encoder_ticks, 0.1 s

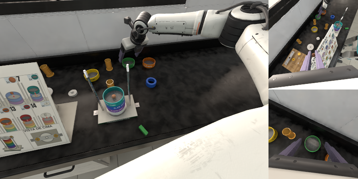R joints 98 35 -106 76 -98 55 35, 681 -210 963, 49 9 -87, 18 -98 0, 105. L joints 112 60 -74 63 -68 106 -47, 516 387 1228, 24 -47 -85, -88 -47 0, 17. Torso joints 380. Base. Head -22 51. Camera 140 -29 1343, 59 -24 -77, -37 -93 0
3159,2450,844,2913,933,2672,2449,105,3322,2727,1203,2762,1275,3259,1517,17,380,0,0,2048,1798,2626

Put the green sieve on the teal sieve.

3145,2447,840,2909,923,2659,2455,101,3322,2726,1203,2761,1274,3259,1517,12,379,0,0,2048,1799,2626
